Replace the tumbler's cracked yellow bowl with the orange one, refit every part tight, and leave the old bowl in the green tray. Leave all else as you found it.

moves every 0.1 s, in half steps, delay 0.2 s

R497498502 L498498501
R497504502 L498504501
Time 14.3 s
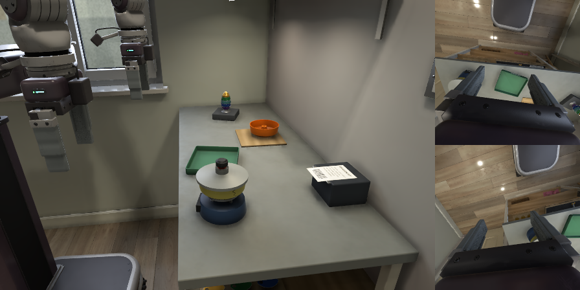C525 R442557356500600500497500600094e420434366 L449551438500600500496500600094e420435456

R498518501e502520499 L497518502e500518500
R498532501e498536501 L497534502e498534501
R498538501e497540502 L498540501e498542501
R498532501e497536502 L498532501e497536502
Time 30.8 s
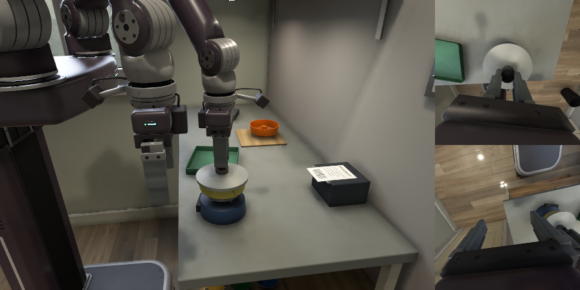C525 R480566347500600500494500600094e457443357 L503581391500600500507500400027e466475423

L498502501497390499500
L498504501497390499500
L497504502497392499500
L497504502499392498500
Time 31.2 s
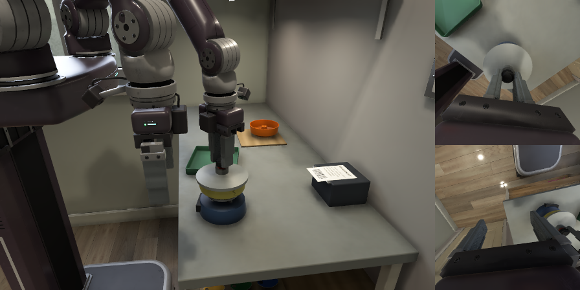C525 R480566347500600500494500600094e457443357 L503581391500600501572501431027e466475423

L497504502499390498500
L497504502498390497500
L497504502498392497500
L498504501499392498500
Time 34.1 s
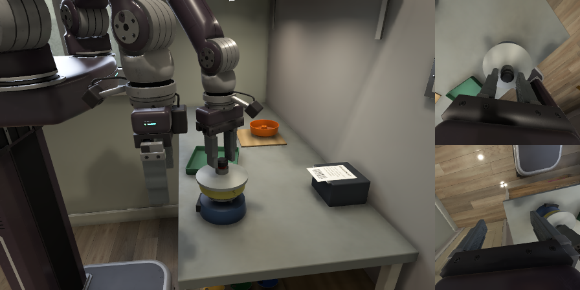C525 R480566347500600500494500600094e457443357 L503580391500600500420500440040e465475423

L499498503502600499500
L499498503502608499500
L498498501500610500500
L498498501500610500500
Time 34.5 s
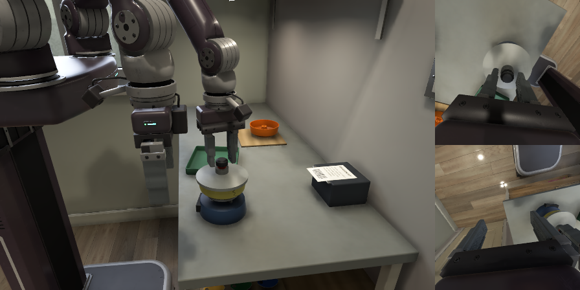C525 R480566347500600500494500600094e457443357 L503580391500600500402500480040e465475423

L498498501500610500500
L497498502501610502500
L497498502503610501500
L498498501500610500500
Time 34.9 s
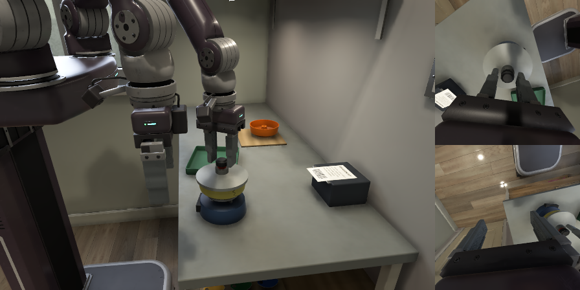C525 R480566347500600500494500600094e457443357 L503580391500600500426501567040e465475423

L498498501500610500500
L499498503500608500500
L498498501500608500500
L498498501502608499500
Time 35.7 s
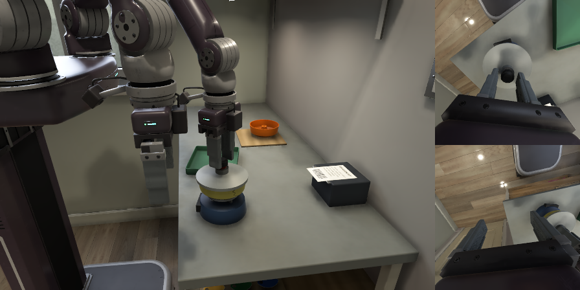C525 R480566347500600500494500600094e457443357 L503580391501600500567500574040e465475423

L499498503502610499500
L498498501501610502500
L498498501500610500500
L498498501502608499500
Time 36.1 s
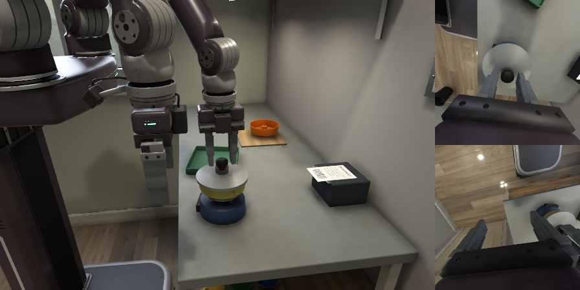C525 R480566347500600500494500600094e457443357 L503580391501600500600499501040e465475423

L497498502502610499500
L497498502500610500500
L498498501500608500500
L498498501500608500500
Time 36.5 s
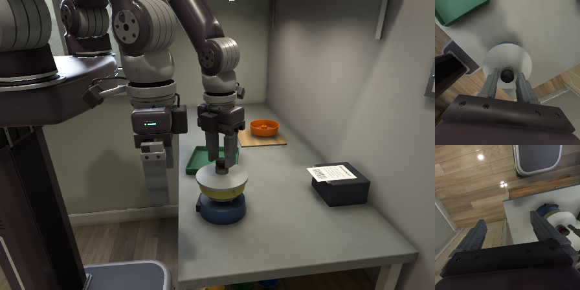C525 R480566347500600500494500600094e457443357 L503580391500600500559500419040e465475423

L498498501500608500500
L499498503500610500500
L498498504500586500500
L497500502500540500500
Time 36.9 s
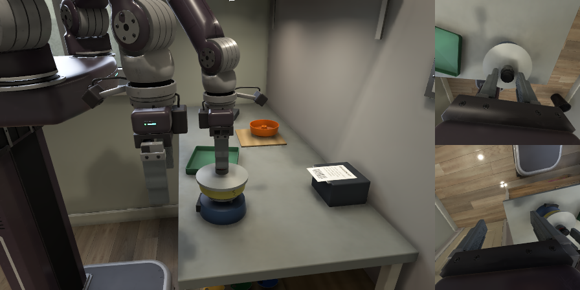C525 R480566347500600500494500600094e457443357 L503580391500600500480500402040e465475423

hold
L498498501
L498496501499498498461
hold
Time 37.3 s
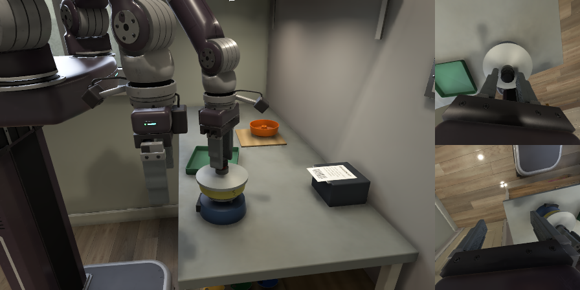C525 R480566347500600500494500600094e457443357 L503581391500600500453500412040e465476423

L497498502500500500500
hold
L497500502500476500500
L498500501500430500500
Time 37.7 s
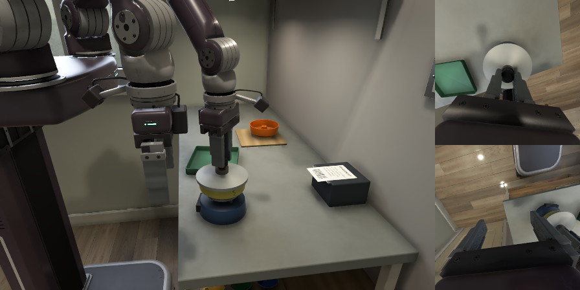C525 R480566347500600500494500600094e457443357 L503580391500600500454500411027e465475423

L498500501500400500500
L497502502500392500500
L497502502500392500500
L497502502499392498500
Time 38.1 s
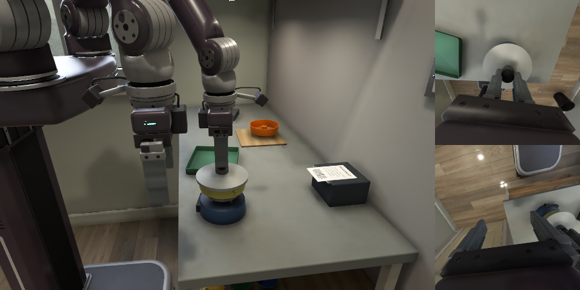C525 R480566347500600500494500600094e457443357 L503580391500600500518500402027e465475423

L497504502497390499500
L497504502497390499500
L497504502497392499500
L497504502497392499500
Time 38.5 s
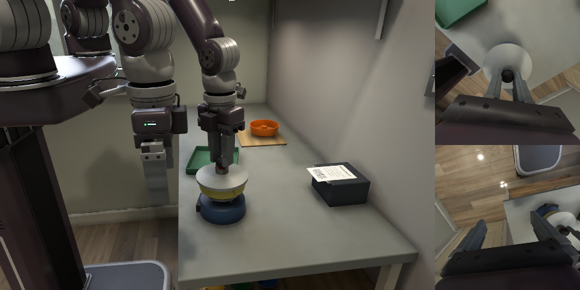C525 R480566347500600500494500600094e457443357 L503580391500600500585500447027e465476423

L497504502499392498500
L497504502499390498500
L497504502498390497500
L497504502498390497500
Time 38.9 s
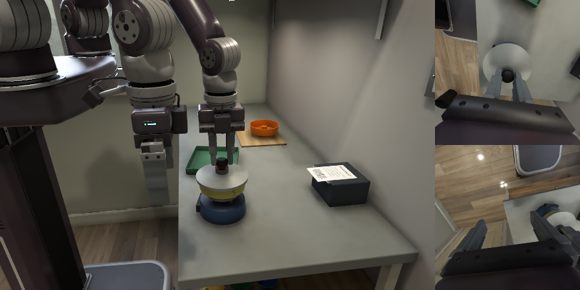C525 R480566347500600500494500600094e457443357 L503580391499600500596501526027e465476423

L497504502499390498500
L497504502499390498500
L497504502499392498500
L497504502499392498500
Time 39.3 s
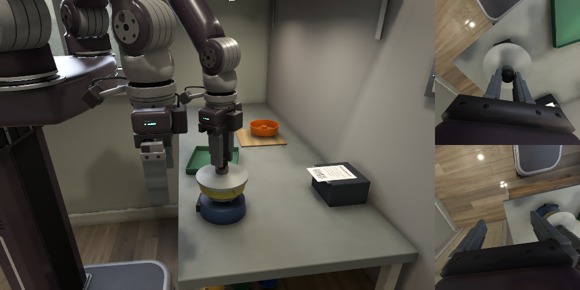C525 R480566347500600500494500600094e457443357 L503580391499600500553501585027e465476423

L497504502499392498500
L497504502499392498500
L497504502500390500500
L497504502500390500500
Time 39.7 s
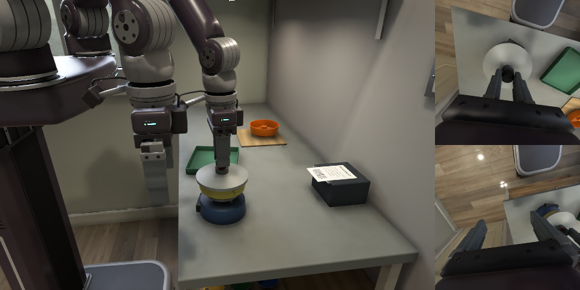C525 R480566347500600500494500600094e457443357 L503580391500600500474500597027e465476424

L497502502499390498500
L497502502499390498500
L497502502499392498500
L497500502499390498500
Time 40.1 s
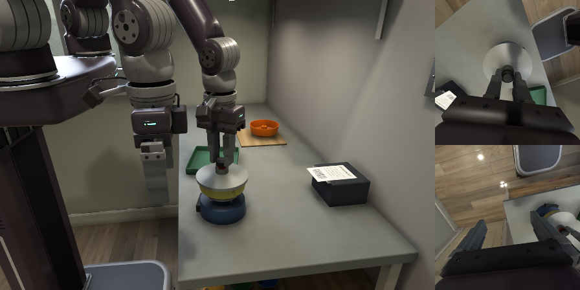C525 R480566347500600500494500600094e457443357 L503580391500600500411500545027e465476423

L497500502499392498500
L497498502499392498500
L498498501499416498500
L498498501499460498500
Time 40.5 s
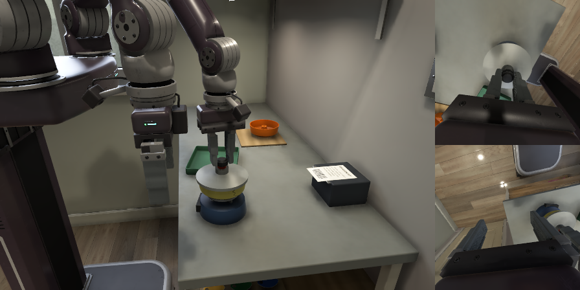C525 R480566347500600500494500600094e457443357 L503580391500600500407500464027e465476423

hold
hold
L498498501500500500500
hold
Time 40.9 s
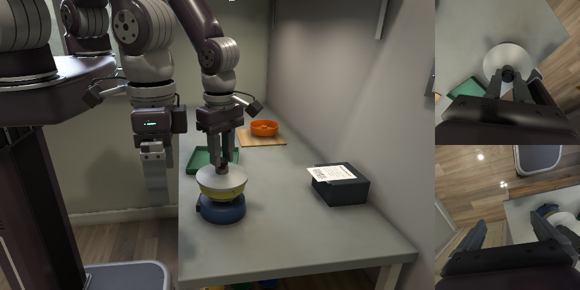C525 R480566347500600500494500600094e457443357 L503580391500600500420500440027e465475424

hold
L497498502500500500513
hold
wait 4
L499498503500526500500
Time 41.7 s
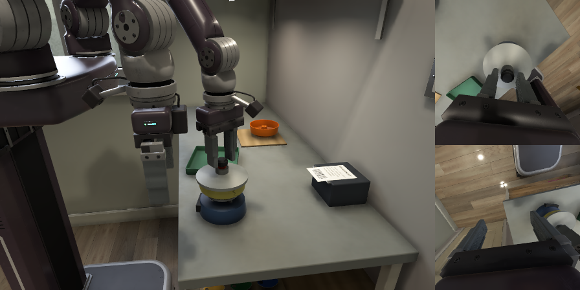C525 R480566347500600500494500600094e457443357 L503580391500600500420500440040e465475423

L499498503500570500500
L498500501500600500500
L498500501500608500500
L498498501500608500500
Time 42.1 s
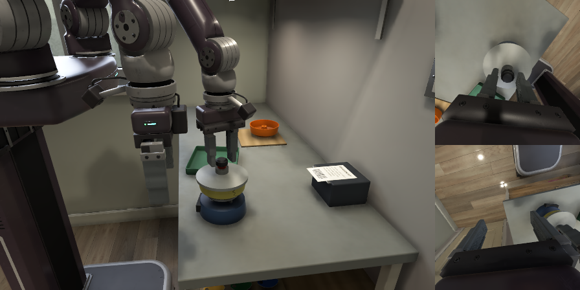C525 R480566347500600500494500600094e457443357 L503580391500600500404500471040e465475424

L498498501500608500500
L497498502500610500500
L498498504502610499500
L499498503502608499500
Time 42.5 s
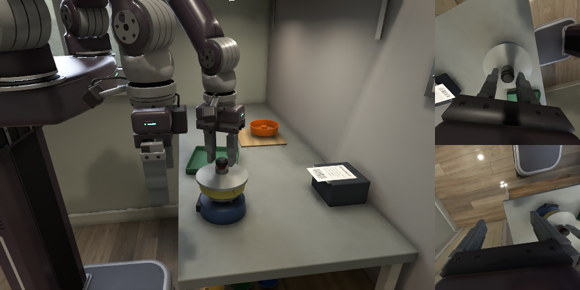C525 R480566347500600500494500600094e457443357 L503580391500600500420500560040e465476424

L498498501500610500500
L498498501500610500500
L498498501500610500500
L498498501503610501500
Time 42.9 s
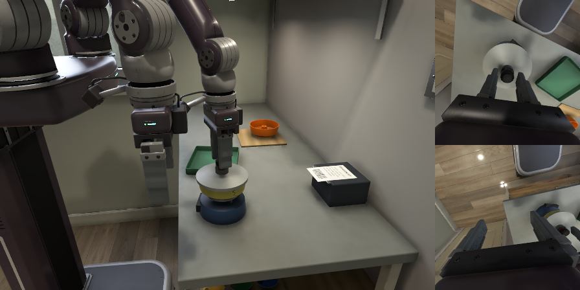C525 R480566347500600500494500600094e457443357 L503580391501600499490501599040e465475424

L498498501502608499500
L498498501500608500500
L497498502500610500500
L497498502502610499500
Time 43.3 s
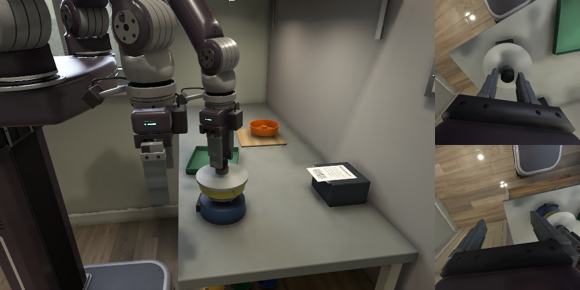C525 R480566347500600500494500600094e457443357 L503580391500600500567500574040e465476424

L498498501502608499500
L498498501500608500500
L499498503500608500500
L499498503502610499500
